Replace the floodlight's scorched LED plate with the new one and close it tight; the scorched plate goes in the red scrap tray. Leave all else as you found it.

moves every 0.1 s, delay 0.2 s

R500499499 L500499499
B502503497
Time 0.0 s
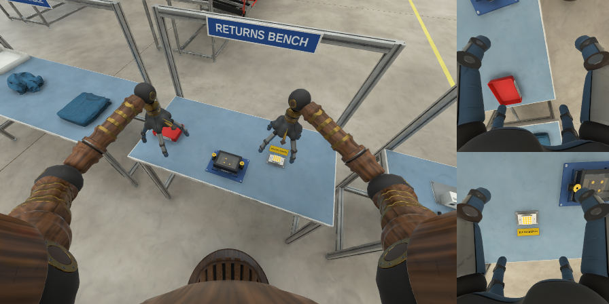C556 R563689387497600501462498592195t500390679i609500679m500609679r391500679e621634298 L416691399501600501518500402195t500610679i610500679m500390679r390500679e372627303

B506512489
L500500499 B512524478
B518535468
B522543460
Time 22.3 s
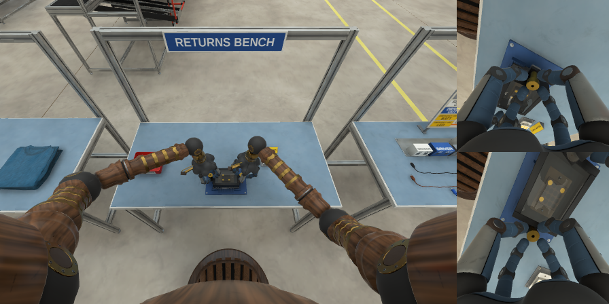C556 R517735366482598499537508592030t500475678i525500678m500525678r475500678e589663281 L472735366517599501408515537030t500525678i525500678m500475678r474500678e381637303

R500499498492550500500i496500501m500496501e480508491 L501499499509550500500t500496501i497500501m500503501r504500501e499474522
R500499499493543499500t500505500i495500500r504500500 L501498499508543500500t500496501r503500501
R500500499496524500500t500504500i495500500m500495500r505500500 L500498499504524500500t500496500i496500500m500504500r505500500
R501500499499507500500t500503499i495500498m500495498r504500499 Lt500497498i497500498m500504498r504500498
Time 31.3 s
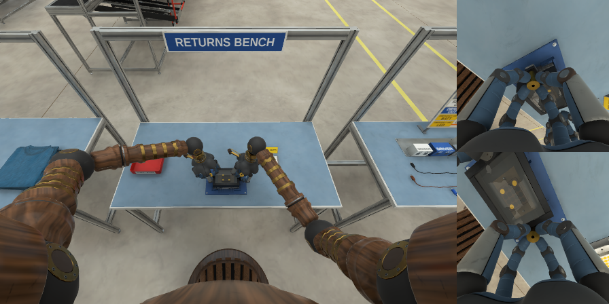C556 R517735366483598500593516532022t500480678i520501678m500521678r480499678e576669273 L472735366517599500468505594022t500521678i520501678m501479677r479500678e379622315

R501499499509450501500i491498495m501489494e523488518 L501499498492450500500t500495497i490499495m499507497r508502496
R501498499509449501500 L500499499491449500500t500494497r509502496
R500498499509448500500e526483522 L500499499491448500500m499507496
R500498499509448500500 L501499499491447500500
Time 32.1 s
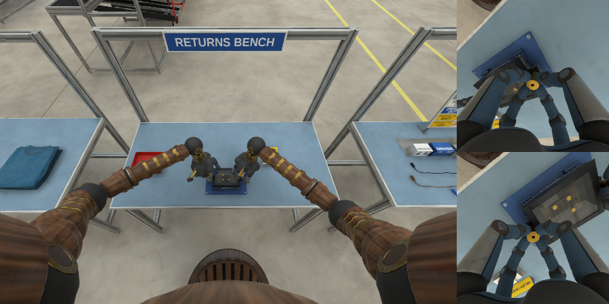C556 R517735366483599500468494595020t500481677i520500678m499521678r480499678e596658286 L472734366517598500407516466021t500520678i520501678m501479677r480500677e384644296

R500499499509448501500m502490495r510503495 L501499498491447500500t501494497i489498494r507503497
R500499499509448500500 L501499498491448500500e524522481
R499499499509447500500 L500499498491448500500
R499499499509447501500 L501500498491447500500e527518483
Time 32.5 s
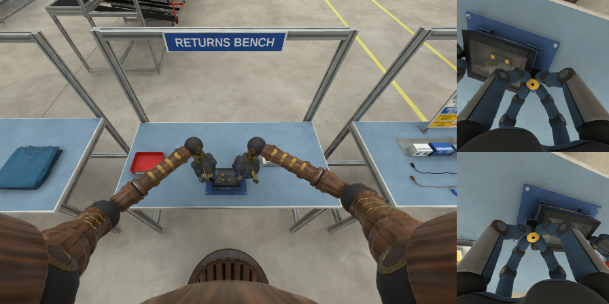C556 R517735366483599500410484540021t500481677i520501677m500521678r480499678e605647297 L472734366517599500462507408021t500521678i520501678m501480676r480500677e393655286

R499499499509448501500 L501500498491447500500
R499499498509448501500 L501499498491448499500e527514486
R499499498509449501500 L501499498492449499500
R499499499509450500500t500504498i493498497r511502494e501474522 L501500498492450500500t501494497i488499494m500505498
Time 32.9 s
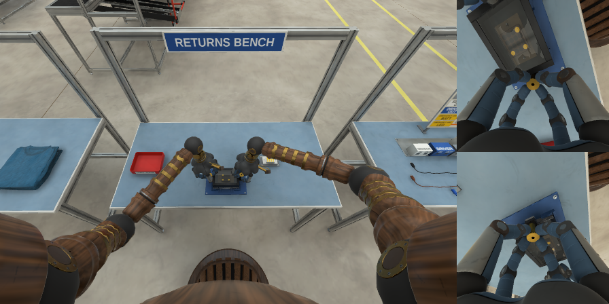C556 R517735366483599500410485459021t500481677i519500677m500521678r479500678e609636307 L471734366517599500542493409020t500521678i520501678m501480676r480501677e405664277

R499499499508450500500 L501500498491451500500t501494496
R499499499508450501500 L501500498491451500500t501494496e517505496
R500499499509450501500 L501500498492450500500t501494496i489500494
R500499498509450501500 L501499499492450500500t501493496
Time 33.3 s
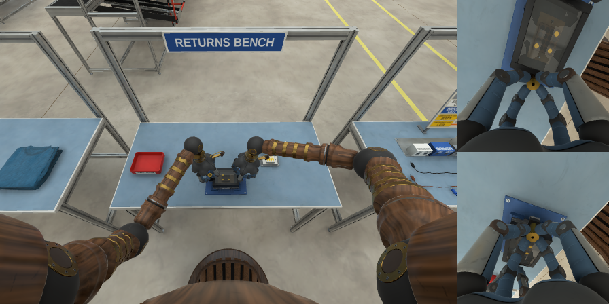C556 R516735366483599500466494406021t500480678i519500677m500520678r479500678e610624317 L471734366518598500593483466020t500521678i520501678m501481676r480501678e416669271

R500499498509451500500 L501499498492451500500t501493497i490499495m500504499e510502500
R499499499508452500500t500504498i496500498m500495497r508501496 L501500498492452500500t501496498i494499497m500503499r505502497
R499499499508453501500t500501499i499501499m500499499r502500499e492479516 L501500499492453500500t500499499i499500499m500501499r501500499
R499499499508456501500t500500499i500501500m500501501r499500500 L501500499492456500500t500501500i501500501m500499500r499500500
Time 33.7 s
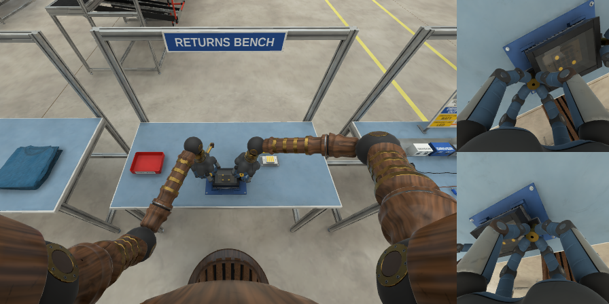C556 R516734366483599500541507409021t500479678i520499677m500519677r479500678e609614324 L471734366517599500589484543021t500521678i519501678m501481676r479501678e422671268

R500500499505473500500t500499500i501500500m500502501r498500500 L501500498495473499500t500501500i501500501
R500500499501491500500
hold
Li499499499
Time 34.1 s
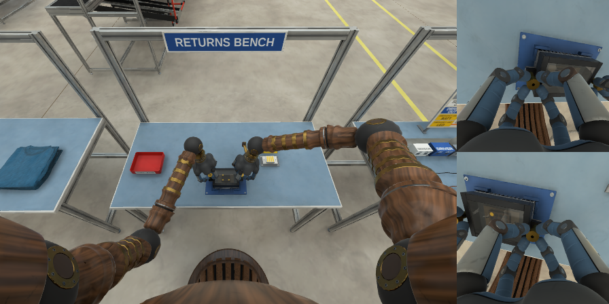C556 R517734366483599500580514442024t500478678i522500677m500521678r478499678e607606330 L471734366518598500556490582023t500523678i522502679m501479676r478501678e426672267

R500499499500504500500t500498499i502499499m500502499r498501500 L500499499501503500500t500502500i501499499m500498500r498500500
R500499499497521500500t500497499i504499499m500504499r496501500 L500499499504520500500t500503500i503499499m500496500r497500500
R499499498493539500500t500497500i503500500m500503500 L500499499507539501500i503499499e489497508
R500499498492546500500t500497501i503501501m500504501r496500500 L500499499509547501500m500499500
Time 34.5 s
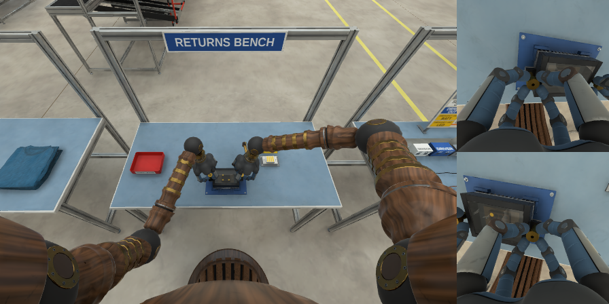C556 R517734366483598500576513437026t500476678i522499677m500522677r477500678e607607329 L472734366518598500561489578025t500524678i523501678m501478676r477501678e426672267

R500499499492548500500i502501502 L499500499508548500500t500501500i502500500r498500500
R499499499492549500500t500498501i503500502m500503501r498500501e502521486 L499500499508549500500t500502500i503500501m499499501r497499500e484495510
R499500499491549500500 L499499500509549500500m499497502
R499500499491549500500i501500501 L499499499508550499500t500502501e481493511
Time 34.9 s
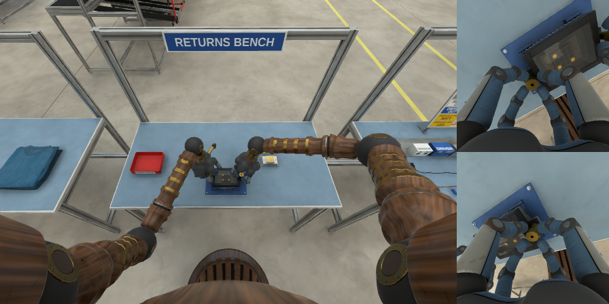C556 R516734366482598500515503401034t500473678i526500678m500526678r473500678e610615323 L472734366517599500597484517030t500526678i525501678m501476676r475501678e423671268

R500500499492550499500 L499499499508550500500i501499501m499497502
R499499499492550499500 L499499499509550500500e477490513
R499499499491550500500 L500499498508550499500
R499499499491550500500e495523482 L499499499508550500500m500499500r499500501e474487518
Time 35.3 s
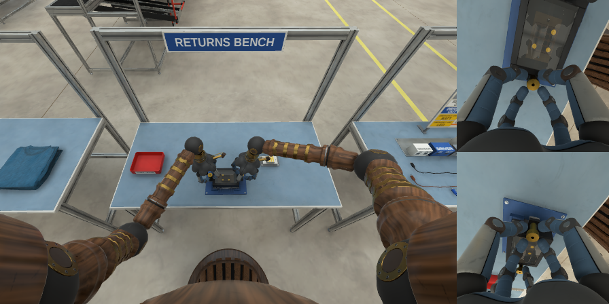C556 R516734366483598500442490419036t500472679i528500679m500528678r472500679e611625315 L472734366517599501580487442035t500528679i528500679m500473679r473500678e415669271

R500500499491551500500 L499499499509551500500
R500500499491552500500 L499499499509552500500e472482521
R499500498491553499500 L499499499509552500500
R499499499491553499500e486524481 L499499499508553500500
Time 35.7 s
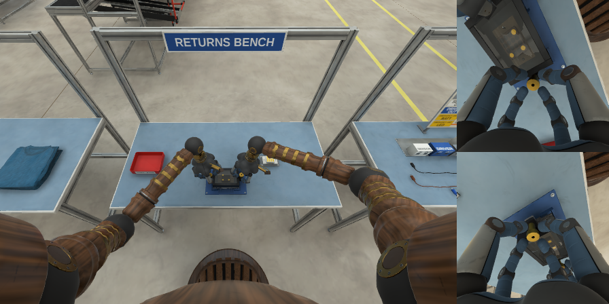C556 R517734366482598499403482486036t500472679i528500679m500528678r472500679e610636306 L472734366517599501515498401036t500528679i528500679m500472679r471500679e404664277

R500499499491552500500 L500499499508553499500
R500499499491552500500 L500499500509552499500e477475526
R499500498491552499500 L500499499509552500500
R500500499491552499500e478521481 L500499499509553500500
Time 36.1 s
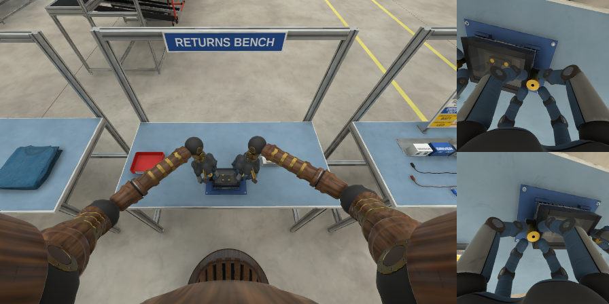C556 R517734366482598499424486564036t500472679i528500679m500528678r472500679e605648296 L472734366517599500438511422037t500528679i528500679m500472679r471500679e393655286

R500500499491553499500 L500499499509553500500
R500499499491553499500t500501500i499500499r502500499e476519481 L499498499509552500500t500499499i498500499m500501499r502500499
R500500498492552500500t500504498i494500497m500496498r506500497 L500499499508552500500t500496498i494500497m500506497r507500497
R500499499492552500500t500501500i499500500m500501501r501500500e476515484 L500499499508552500500t500499500i499500500m500501500r502500500
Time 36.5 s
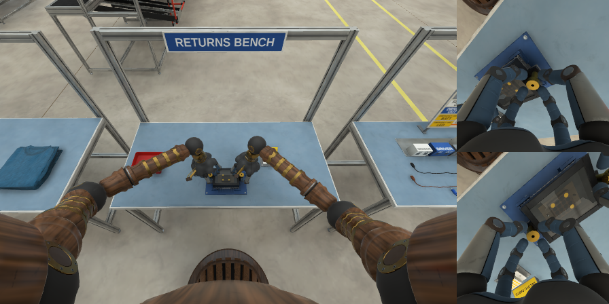C556 R517734366482598499496500600036t500472679i528500679m500528678r472500679e595658286 L472735366517599501402517495037t500528679i528500679m500472679r471500679e384643297

R500499499491551499500t500502499i496500499m500497499r504500499 L500499499509551500500t500497499i496500498m500504499r504500498
R500500499491550499500t500501501i500500501m500499501r500500501 L500499499509550500500t500499501i500500501m500499501r500500501
R500500498492550499500t500503501i497500501m500496501r503500501e479508490 L500499499508550500500t500497501i497500501m500503501r503500501e499474523
R500499498493545499500t500503501i497500501m500497501r503500501 L501498499507545500500t500497501
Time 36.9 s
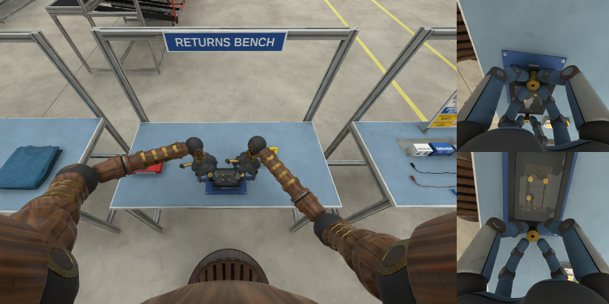C556 R517734367482598499569513572032t500475678i524500678m500526678r475500678e584666278 L472734366517599501428512569030t500525678i524500677m500475678r476500678e380632307

R500499499496526500500t500505500i496500500m500495500r504500500 L501498499505526499500t500495500i496500500m500503500r504500500
Rt500502499i498500499m500497499r502500499 L501499499502508499500i496500500m500505500r504500500
Rt500504498i494500497m500493497r506500497 L500499499500501500500t500498498i496500498m500504498r504500498
Rt500506497i490500495m500490495r510500495 Lt500495497i492500495m500507496r508500495
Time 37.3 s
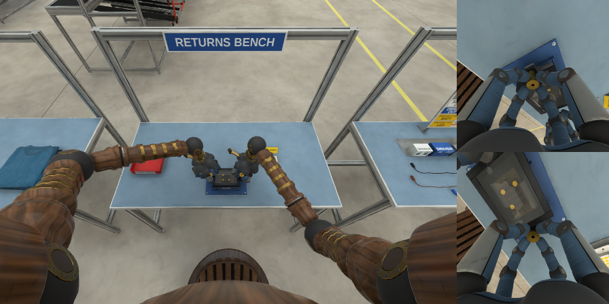C556 R517734366482598499595517526024t500479679i522500679m500523679r478500679e576669273 L472734366517598501473504596024t500521679i522500679m500477679r478500679e379623314

Rt500507496i489500494m500488493r511500494
Rm500489494r510500495 Lt500496498i493501496m500505497r507500496
R501498499
R502498499t500506497i491501495
Rm500490495
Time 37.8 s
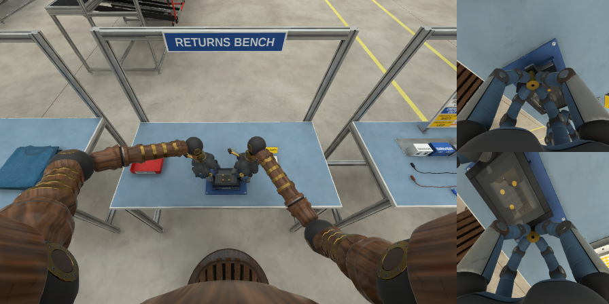C556 R517735366482598500595517527021t500480678i520499678m500521678r480500678e576669273 L472734366517598500473505596021t500521678i521500678m500480677r480500678e379623314

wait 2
R501498499504479500500e511495508 L500499499496478500500
R501498499508457500500 L500499499492457500500
R501498499509450500500e523489516 L500498498492450500500t500496498i492500497m500506497r508501497
R501498499509450500500 L500499498492450500500t500494497i490500495m500508496r509502495
R502498499509449500500e526485520 L501499498491449500500m499509496r510502495e508524482
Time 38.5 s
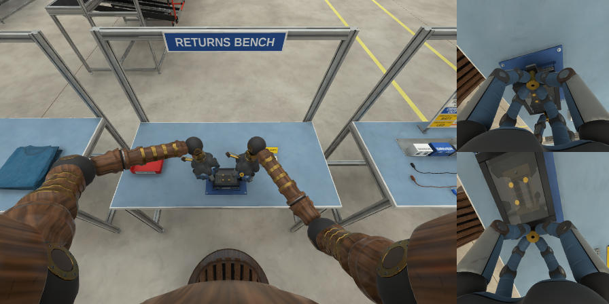C556 R517734366483598500581514556021t500480678i520500678m499521678r480499678e580668275 L472734366517598500444510582021t500520678i521500678m500479678r480499678e380627310

R501498499509447501500i490499495m502490495r509502495 L501499498491448500500
R501498499509447501500e527480523 L501499499491448500500m499509495
R501498499509447501500 L500499499491447500500
R500498499509447501500 L501499498491447500500
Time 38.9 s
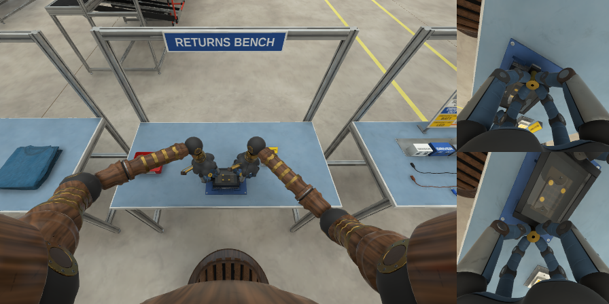C556 R517734366483599500517503599021t500481678i521501678m499521678r480499678e591662282 L472734366517598500403517515021t500520678i520500678m500479678r480500678e382639301

R500498499509447501500t500505498i489498494e521475526 L501499498491448500500e518524481
R500498499509447501500 L501499498491448500500
R500499499509447500500 L501499499491447500500i489499494r508502496
R500499499510447501500e514473526 L501499498491447499500e525522481
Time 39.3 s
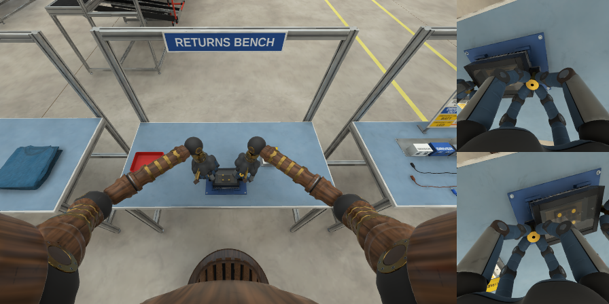C556 R517734366483599500439490579020t500481677i521500678m500521678r480500677e601652292 L472734366517599500423514437021t500520678i521500678m501479678r481500677e388650291

R500498498509447501500 L501499498491448499500
R500498498509447501500 L501499499491448500500
R500499499509448501500 L501499498491447500500e528516486
R500499499509449501500 L501499498492448500500i489498494m498507497r507502497
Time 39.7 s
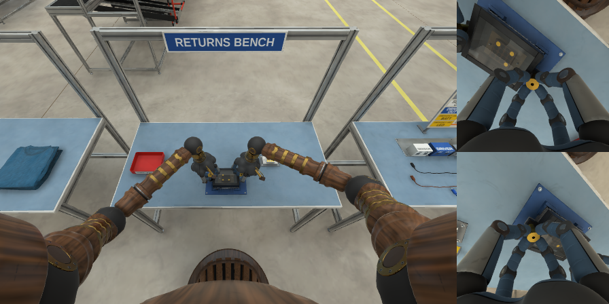C556 R517734366483599500402483507021t500481677i520500677m500521678r480500678e608640303 L471734366517598500494501400020t500520678i521500678m501480677r481500677e399661281

R500499498509449500500 L501499499492450500500e525511490
R499499498509449500500t500504498i492498497m501489494r511502495 L501499499492450500500
R499499499509450501500e499475521 L501500499492450500500e520506494
R500499499508450501500 L501499498492450499500
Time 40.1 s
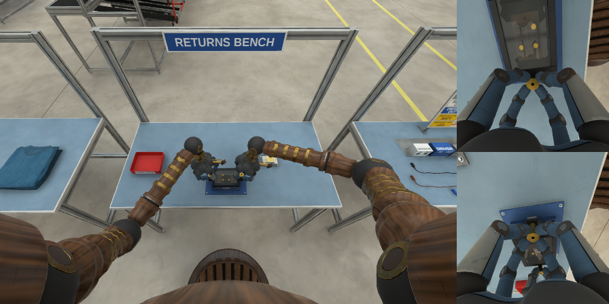C556 R517734366483599500427488432021t500481678i519500677m499521678r479500678e611629312 L471734366517599500567488427020t500521678i521500678m500481677r481501677e411667273

R500499499508450500500 L501499499492450499500
R500499499509451500500 L501500499492451500500t500493496i490500495m500506498e512503499
R500499499509452501500 L501500499492452500500
R500499499508452501500t500506497m501491496 L501499499492452500500
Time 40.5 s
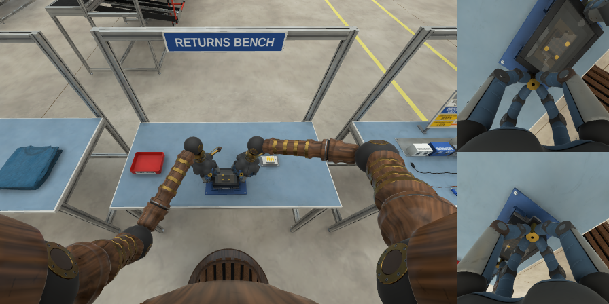C556 R517734366483599500496499400021t500480678i519500677m499520678r479500679e610618321 L471734366517598500598483498020t500521678i520500677m499481677r480501678e420671269

R500499499508452501500e491480516 L502500498492452499500
R499499499508457500500 L501499499493457499500
R499498499505475500500 L501497499496476500500m501506497r510501495
R499495499501492501500 L501495499499493500500
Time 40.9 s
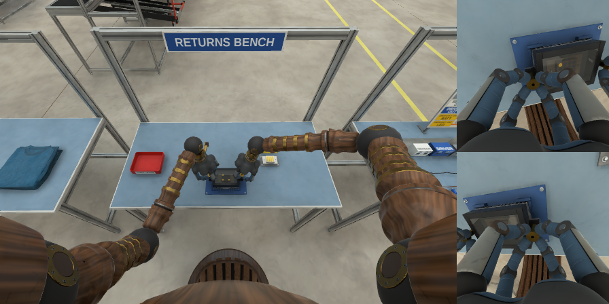C556 R517734366483599500565511425021t500480678i520499678m500520677r480500678e608609328 L471734366517599500572487568020t500521678i520500677m499480677r480501678e425672267

R499492499 L502492499
R499490499 L502490499
R500488499i491500495m498492496r510500494 L501487500i491501496m501507496r510500495
R499487498 L500486500e492497509
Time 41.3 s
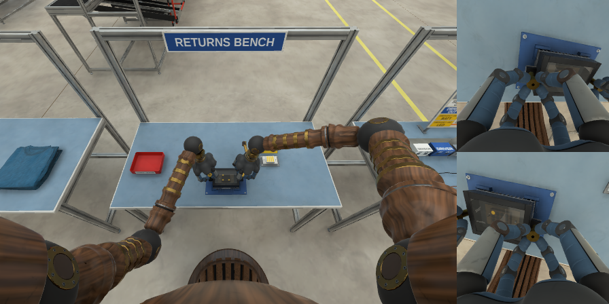C556 R517732366482598500581514442021t500480678i520499678m501520678r480501678e608605329 L471733366517599500555490583021t500520678i520500677m499480677r480501678e427672266

R500492498 Lt500495497i493502496m501506497r508500496
R500497499 L499497499t500496498i494501497m500504498r506500497
Lt500495498i493501497m500505498r507501497
Lt500494497i491500496m500506497r508501496
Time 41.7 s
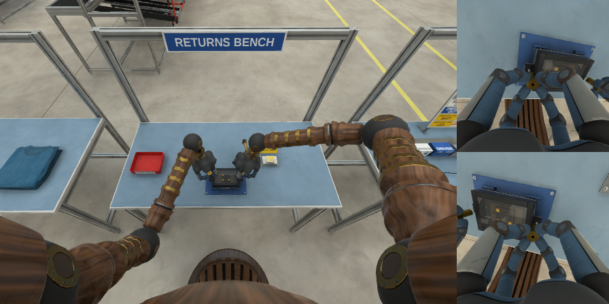C556 R517728366482598500580515442021t500480678i520499678m500520678r480500678e610603330 L471728366517599500556490582021t500520678i520500678m500480677r480501678e425672268

L500499499t500493496i490501495m500507496r509501495
hold
R499499499 Li490501495
R498499499 Lm500507497
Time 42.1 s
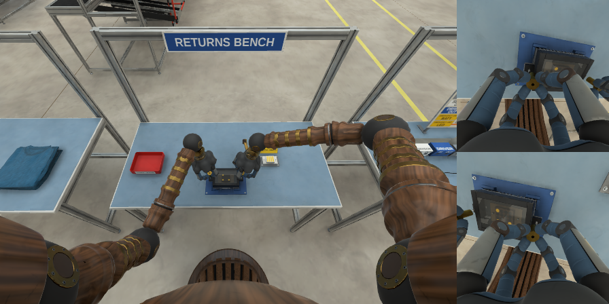C556 R517728366482598500580515442021t500480678i520499678m500520678r480500678e610603330 L472728366517598500556490582021t500520678i520500678m500480677r480501678e425671267

hold
hold
R502499499500501499500 L497499499500501500500
R515499498500504499500r510499495 L485498503501504501500
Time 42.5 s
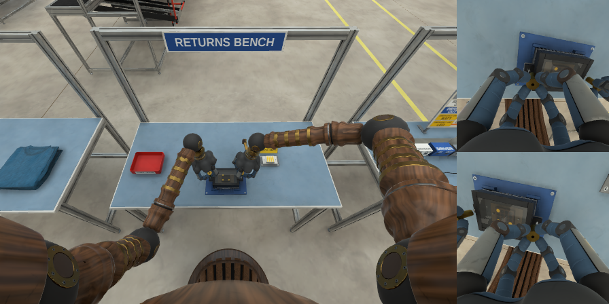C556 R516728366482598500580514442021t500480678i520499678m500520678r480500678e609603330 L472728366517598500556490582020t500520677i520500678m500480677r480501678e425671267

R529498497499508498500 L471498507501508502500
R538498497498513497500 L462498508502513503500
R540499497498517496500e520495489 L459499509502517505500
R539501496498518495500 L460500509502518505500
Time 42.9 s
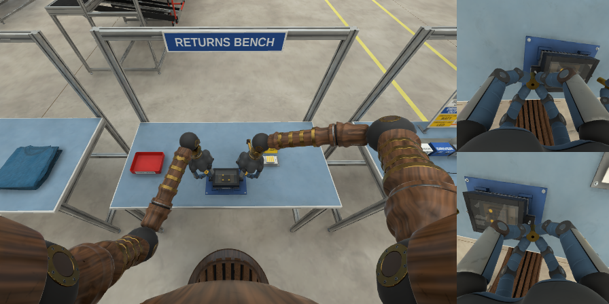C556 R523728366484599500576513437021t500480678i520499678m500520678r480500678e614602327 L465728368516599500561490578020t500520677i520500678m500480677r480501678e423671268

R536503497498518495500 L462503509502518505500e480493511
R535509497499518495500 L463509509501518505500
R533516497499517495500 L465515508501517505500
R526525497499516496500 L472524506501516504500
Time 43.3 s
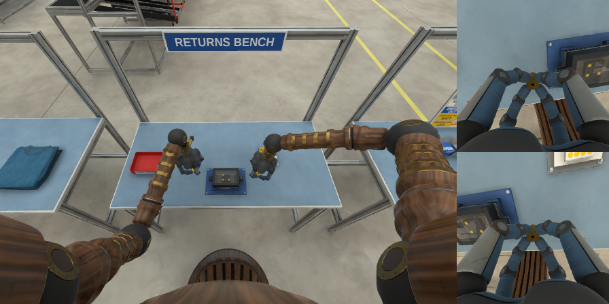C556 R541729365490600501557506418021t500480678i520499678m500520678r480499678e623600322 L447728372509600500581493558020t500520677i520500678m500480677r480501678e416669271

R518530498500514497500 L480531503501514504500
R509526499501509498500 L489527501501509503500
R503519499501504498500t500505497i493499496m500494497r508500496 L497519500501504501500t500495498i492500496m499506497r507500497e496497505
R500510498t500502499i498500499m500498499r503500499 L500511499t500498499i497500499m500502499r502500499
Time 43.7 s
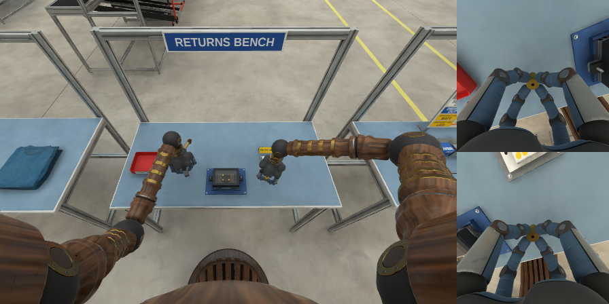C556 R553739364496600501535502406021t500480678i520499678m500520678r480499678e626607316 L435739376502600499593498536020t500520677i520500678m500480677r480501678e412667273

R499504499t500499500i501500500m500501500r499500500 L500504498t500501500i501500500m500499500r499500500
Rt500499500i501500500m500501500r499500500 Lt500501500r499500500
R500499498500500500500t500498500i502500500m500502500r498500500 L500500498t500502500i502500500m500498500r498500500
Rt500498500i502500500m500502500r498500500 Lt500502500i502500500m500497500r498500500
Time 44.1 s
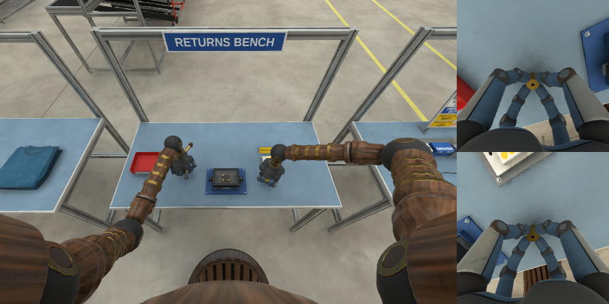C556 R554745364498600501532502405022t500479678i521499678m500521678r479500678e624611315 L434745376501600500594499533022t500521678i521500678m500479678r479501678e411667274

Rt500494500i506500500m500506500r494500500 Lt500506500i507500500m500494500r493500500
Rt500488500i512500500m500512500r488500500 Lt500512500i512500500m500488500r488500500
Rt500484501i516500501m500517501r484500501 Lt500515501i515500501m500485501r484500501
R499499499t500482501i519501501m500519501r481500501 L499499499
